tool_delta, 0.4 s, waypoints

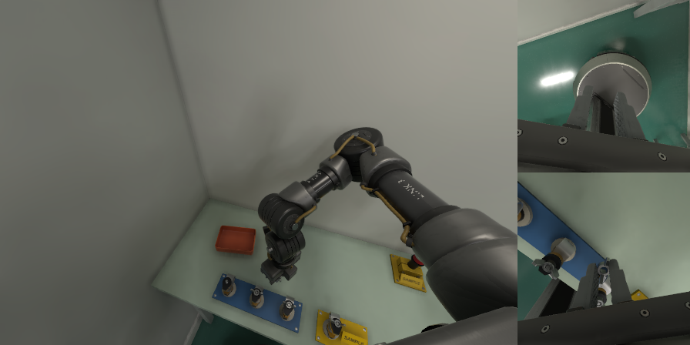R 63 638 233, 0 100 0, 78 0 63, 16. L -283 731 -1, 0 100 0, 74 0 67, 30. Base. Camera 749, 0 67 74, 100 0 0

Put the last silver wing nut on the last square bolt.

R558420478500501401485 L500500500 B500500500
